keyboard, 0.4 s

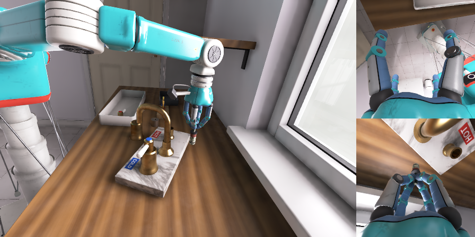R 75 249 477, 0 100 0, 34 0 94, 2, tips 0 -8 123, 8 0 123, 0 7 123, -7 0 123. L -425 81 1017, 0 100 0, 67 0 -74, 126, tips 0 73 123, 73 0 123, 0 -73 123, -73 0 123. Base. Camera 379, 4 44 90, 100 -9 0

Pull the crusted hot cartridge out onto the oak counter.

R> d15 f48 s15 q4 x2
